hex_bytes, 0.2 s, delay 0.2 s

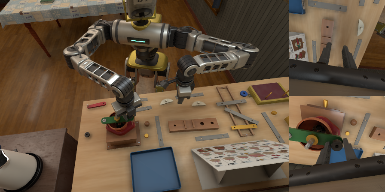R -93 623 330, 0 100 0, 87 0 50, 32. L 138 606 406, 0 100 0, -1 0 100, 29. Base. Camera 827, -4 82 57, 100 4 0

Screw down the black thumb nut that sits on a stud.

8008008007FF8007F9FA0800800800800800800BCF800800800
